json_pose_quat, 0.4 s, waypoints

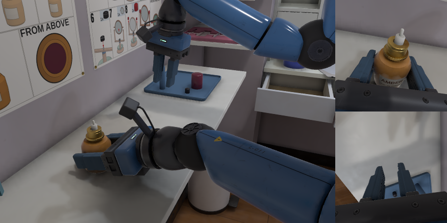R 548 -146 94, 16 -2 -99, 99 1 16, 27. L 547 126 32, 95 11 -29, 12 -99 0, 59. Base. Camera 173 467 358, 46 -77 -45, -86 -51 -1
{"right": {"position": [0.548, -0.146, 0.094], "rotation": [0.063, 0.701, 0.709, 0.048], "gripper": 0.027}, "left": {"position": [0.547, 0.126, 0.032], "rotation": [0.035, -0.803, -0.046, -0.594], "gripper": 0.059}, "base": [0.000, 0.000, 0.000]}

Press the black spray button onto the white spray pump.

{"right": {"position": [0.551, -0.245, 0.062], "rotation": [0.074, 0.602, 0.795, 0.019]}, "left": {"position": [0.546, 0.126, 0.032], "rotation": [0.036, -0.803, -0.047, -0.593], "gripper": 0.049}}
